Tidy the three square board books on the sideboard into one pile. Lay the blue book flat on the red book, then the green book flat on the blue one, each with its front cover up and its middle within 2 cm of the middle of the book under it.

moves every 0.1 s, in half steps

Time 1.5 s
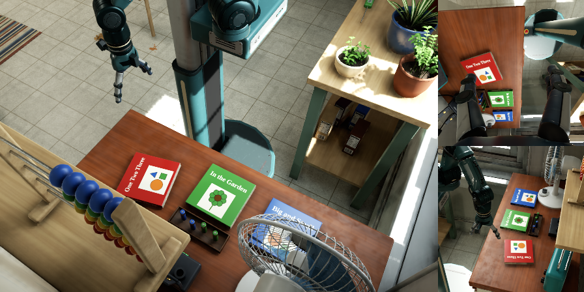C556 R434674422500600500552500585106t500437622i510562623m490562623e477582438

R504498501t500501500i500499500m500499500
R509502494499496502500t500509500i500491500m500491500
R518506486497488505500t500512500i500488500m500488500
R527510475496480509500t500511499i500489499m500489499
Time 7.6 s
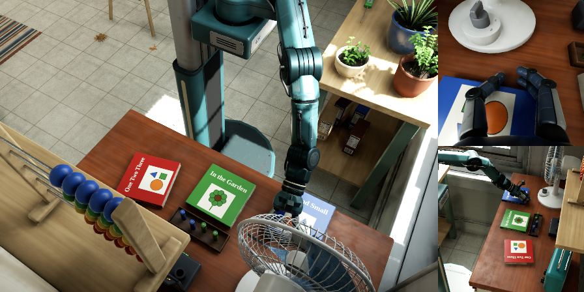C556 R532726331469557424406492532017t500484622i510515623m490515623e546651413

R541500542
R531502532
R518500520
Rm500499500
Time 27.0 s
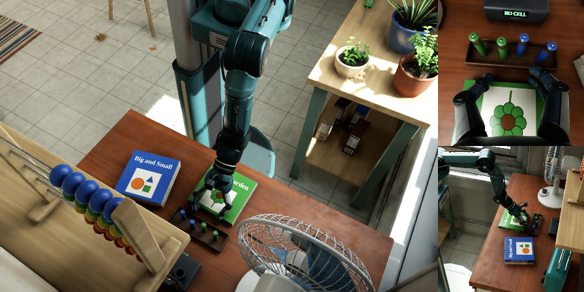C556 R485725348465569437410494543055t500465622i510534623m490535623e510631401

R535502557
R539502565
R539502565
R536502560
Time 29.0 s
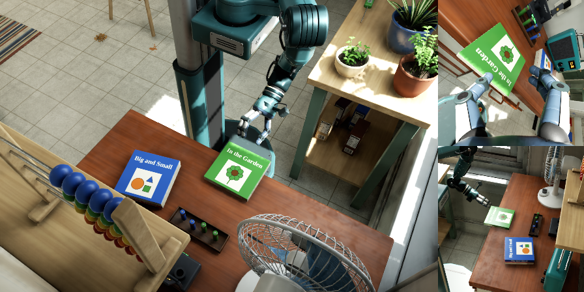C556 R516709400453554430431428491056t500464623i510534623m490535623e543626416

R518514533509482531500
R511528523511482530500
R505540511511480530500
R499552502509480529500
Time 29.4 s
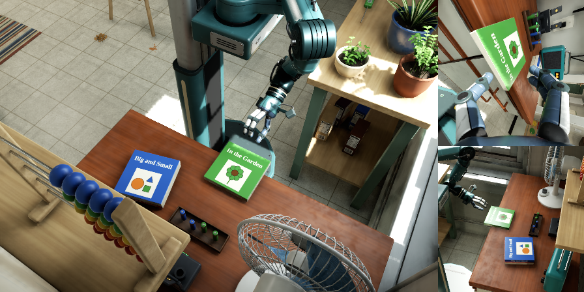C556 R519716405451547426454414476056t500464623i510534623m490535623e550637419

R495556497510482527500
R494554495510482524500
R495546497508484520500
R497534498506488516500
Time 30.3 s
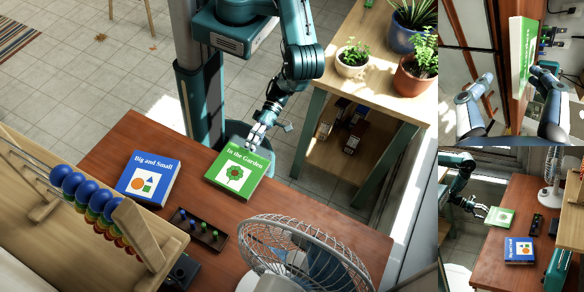C556 R519729404453542423478409464056t500464623i510534623m490535623e548655419

R497500498t500504500i500496500m500496500
R489500487t500505500i500495500m500495500
R480500473t500505500i500495500m500495500
R476498465t500505500i500495500m500495500
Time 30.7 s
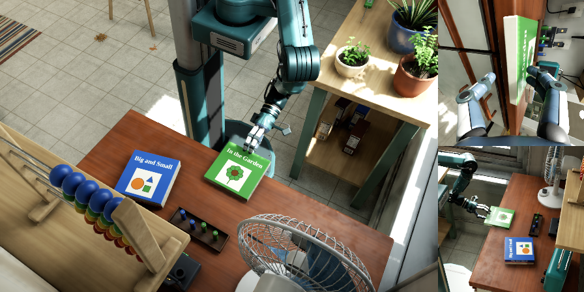C556 R516729400453542423478409464047t500469623i510530623m490530623e545655417

R476500465t500505500i500495500m500495500
R480500473t500505500i500495500m500495500
R485498480t500506500i500495500m500495500
R491498489t500506500i500495500m500494500
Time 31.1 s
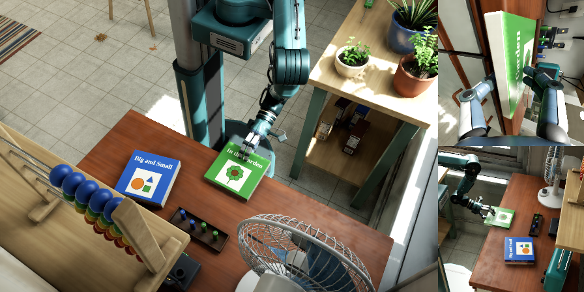C556 R513729394453542423478409464035t500475623i510524623m490525623e539654414

R497498498t500506500i500495500m500494500
Rt500506500i500495500m500494500
Rt500506500i500495500m500494500
Rt500506500i500495500m500494500
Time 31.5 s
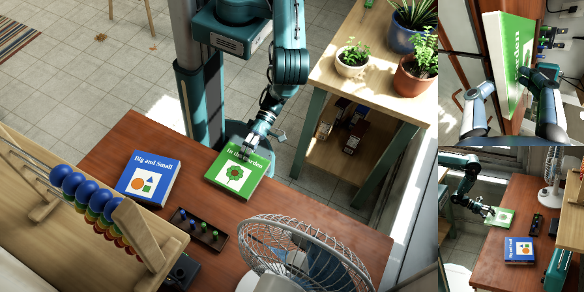C556 R513729394453542423478409464021t500482623i510518623m490518624e538653413

Rt500506500i500495500m500494500
Rt500500499i500495500m500499500
Rt500507497i500495498m500494498
Rt500519491i500487495m500485494
Rt500528485i500480491m500478490
Rt500529484i500478490m500476489
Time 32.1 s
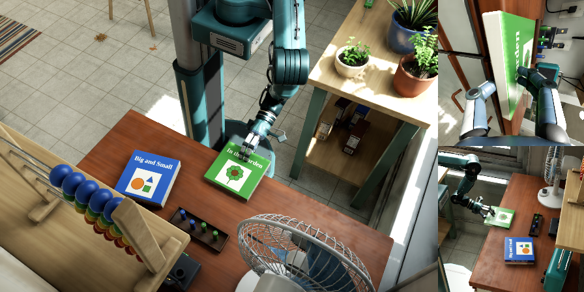C556 R513729394453542422478409464015t500486622i510516623m490516623e538653413

Rm500476489
hold
R497498500t500526484i500477489
R497492500
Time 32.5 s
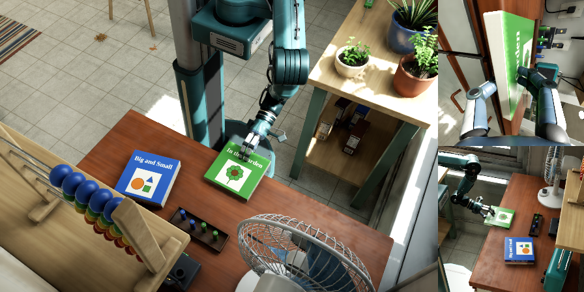C556 R513729394453541422479409465015t500486621i510516623m490516623e538654414

R499478502
R499462502
R498442499
R497426498t500524486m500476488
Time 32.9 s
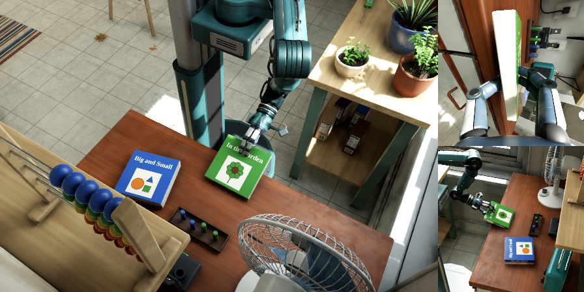C556 R513721394453542423478409464012t500489620i510516623m490516623e538646412

R493412500
R481406499t500521489i500476488m500474487
R451424492497496500500e411418527
R419452486497492500500e356436547
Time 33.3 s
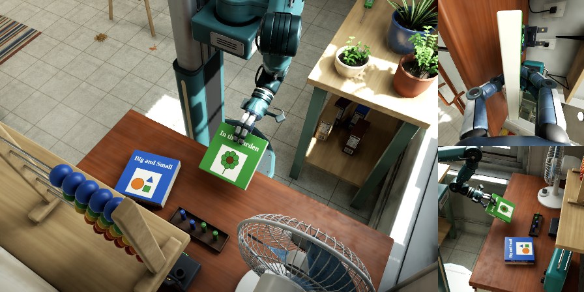C556 R509703393454543422478410463012t500490619i510516623m490516623e529628412

R397476485499490502500
R392494482500490500500
R392500482497490500500
R393500487497488500500t500521490
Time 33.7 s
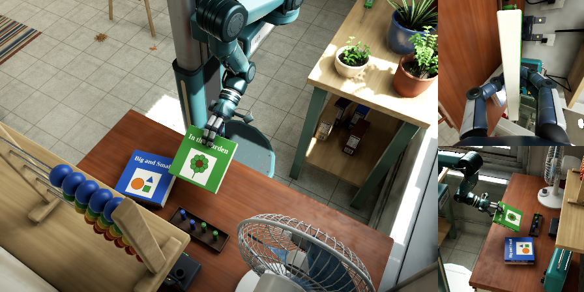C556 R484700389460542419481409462012t500489619i510516623m490516623e497622422

R392502499499488502500
R393502512499488502500
R396504524498486499500
R401506532500486500500
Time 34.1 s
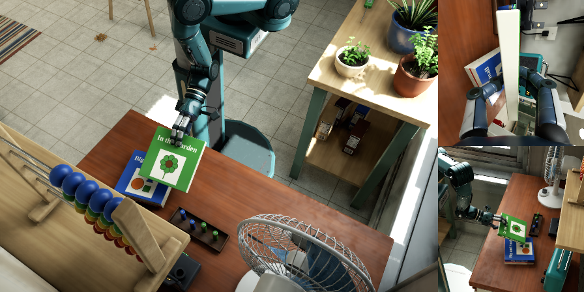C556 R465701391467542416484409461012t500489620i510515623m490515623e477620436

R411508535500488500500
R426506531500490500500
R444504524500494500500
R461502516499496502500
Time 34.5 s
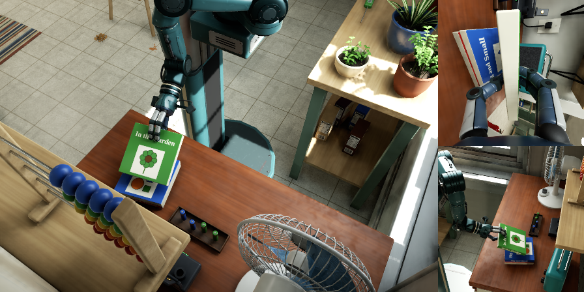C556 R447703397473543414487409460012t500489620i510515623m490515623e467621446

R481500509
hold
hold
hold
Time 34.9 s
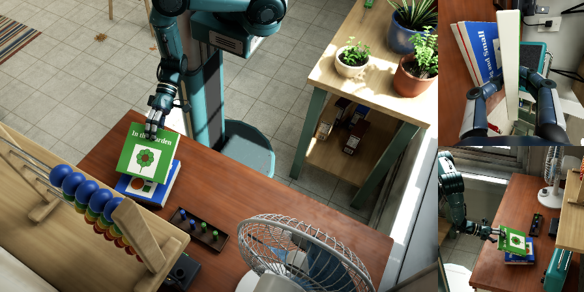C556 R446703398473542413488409460012t500489620i510515623m490515623e466622447

hold
hold
R506498499
Rt500521490i500476487m500475486
hold
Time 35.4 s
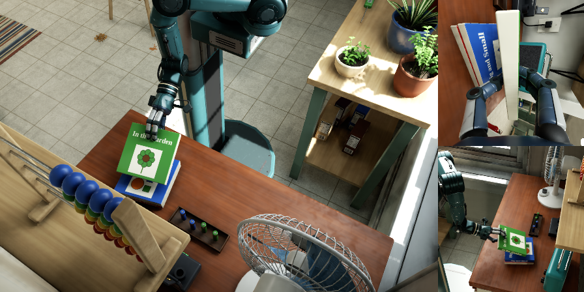C556 R446703397473542413488409460012t500488620i510515623m490515623e466621447

hold
R503514500
R503530500500498500500
R503538500
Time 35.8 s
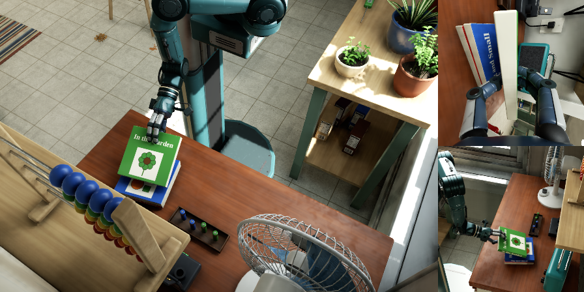C556 R446707397474542413488409459012t500488621i510514623m490514623e465625447

R502538501499498502500
R502532501
R503524502
Rt500524488i500478489m500477488
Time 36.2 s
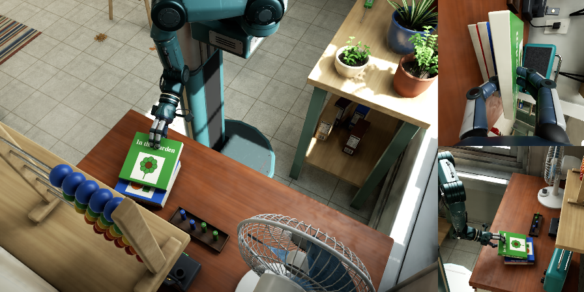C556 R446714397475542413489409460012t500486622i510513622m490513622e464632447

R503502500
hold
R502500501501498498500
hold
R502498501500500500500
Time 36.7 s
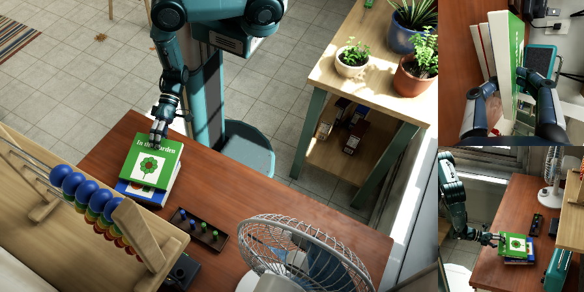C556 R446714397476542413488409459012t500486622i510513622m490513622e463632447

R503500500t500520491i500484493m500483493
R501502498503500500500t500507498i500494498m500494498
R501504496507500497500t500499500i500501500m500501500
R499508494510500497500t500498500i500502500m500502500
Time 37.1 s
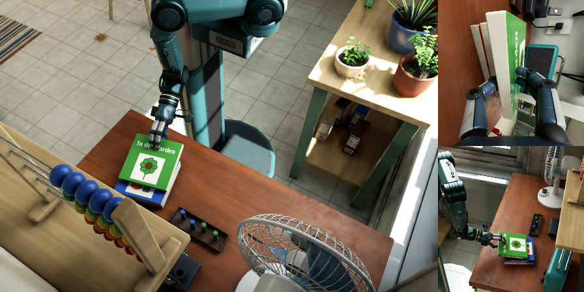C556 R446714397476544414488410457015t500484623i510513622m490513622e464632446

R500510493514500498500t500498499i500503500m500503500
R499512492518500496500t500498499i500504500m500504500
R500514490516500494500t500488499i500513501m500512501
R499512492513500495500t500480499i500518501m500518501
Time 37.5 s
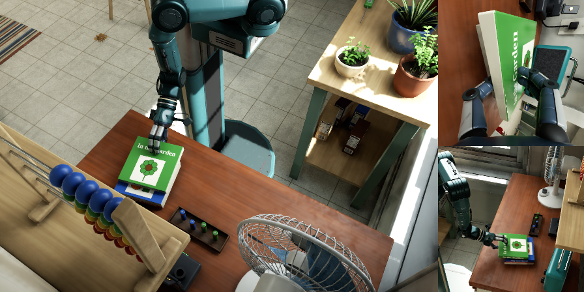C556 R446717395477554419485416448027t500477622i510519622m490519623e465629442

R499508494512500497500t500480499
Rt500485498i500509500
Rt500495499
Rt500503501i500502500m500502500
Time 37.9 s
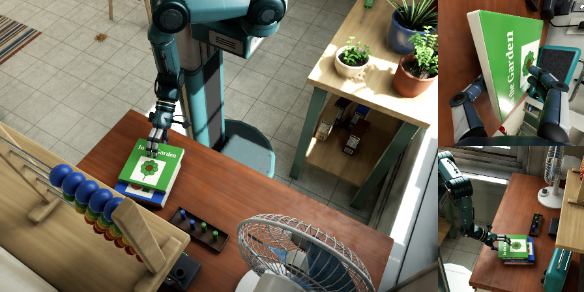C556 R445719394478559422484419443061t500457621i510533623m490533623e465628440

Rt500506501
R503500502t500506501
R506500512
R512500524
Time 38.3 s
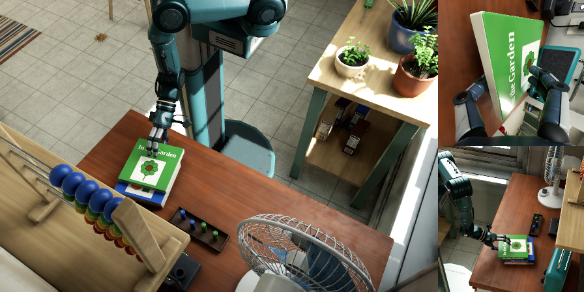C556 R446719395478559422484419443056t500463622i510534623m490534623e465628441

R518498537
R518496543
R514484535
R509472519
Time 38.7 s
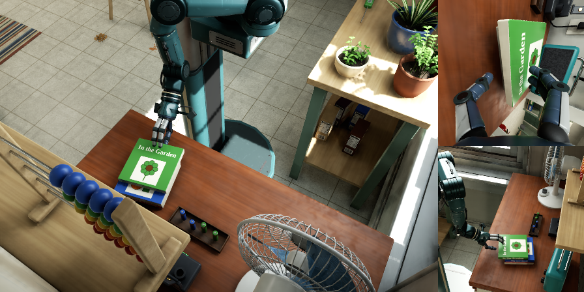C556 R449717403478559422484419444055t500464622i510534623m490534623e464627447

R502470494
R494476474
R489486460
R488494459
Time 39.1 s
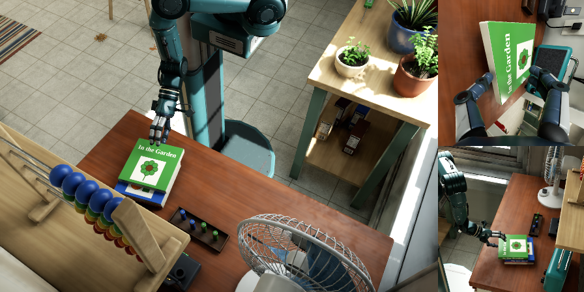C556 R448712399478559422484419443056t500464622i510534623m490534623e466622444

R490498463
R492500470
R494500478
R497498488
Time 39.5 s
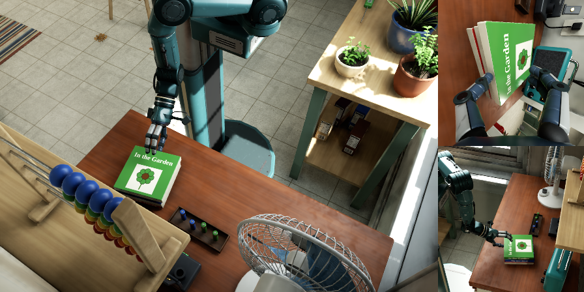C556 R446712393478559422484419443056t500464622i510534623m490534623e467622438

R499498494
hold
hold
R505486511t500497500i500505500m500505500
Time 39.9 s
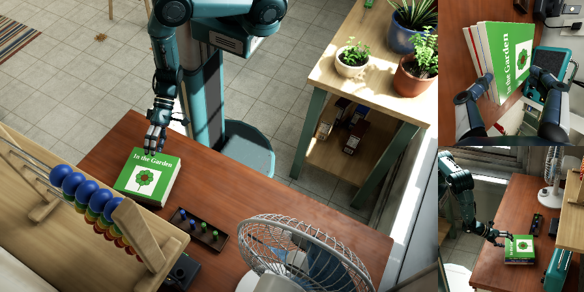C556 R445712392478559422484419443056t500464622i510534623m490534623e467622438

R509470521t500488500i500512500m500512500
R511452530t500489500
R511440533t500493500
R512432531
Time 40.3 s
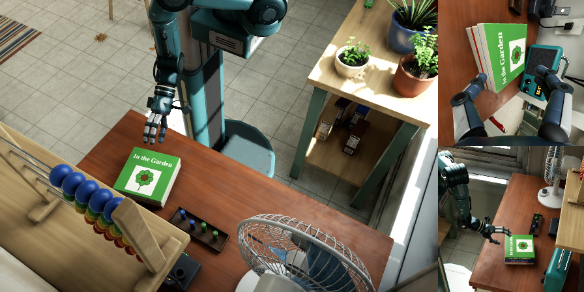C556 R447703397478559422484419443077t500454622i510545623m490545623e469613443

R512428528
R509434521
R507444517
R505458513
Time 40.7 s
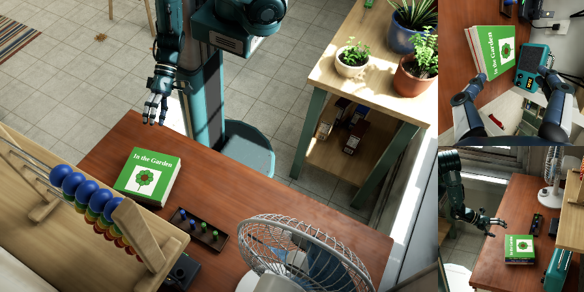C556 R449689402478559422484419443078t500453622i510546623m490546623e475600447

R503470510
R502484504
R502494501
hold
